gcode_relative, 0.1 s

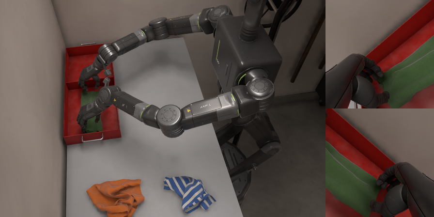R 645 -223 69, 4 1 -100, 100 6 4, 33, tips 15 22 124, 21 71 125, 4 71 125, -13 71 122, -27 73 110. L 654 -18 71, 5 -1 -100, -100 8 -5, 34, tips 15 -23 124, 21 -71 126, 4 -72 125, -13 -72 122, -28 -73 109. Base. Camera 488 869 1234, -12 -61 -79, -98 18 0

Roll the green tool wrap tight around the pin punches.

T1 G91 G1 X-0.9 Y0.3 Z-4.3 A0.0 B0.0 C0.0 S33.3
T2 G91 G1 X-0.7 Y-0.3 Z-4.7 A0.0 B0.0 C0.0 S34.0
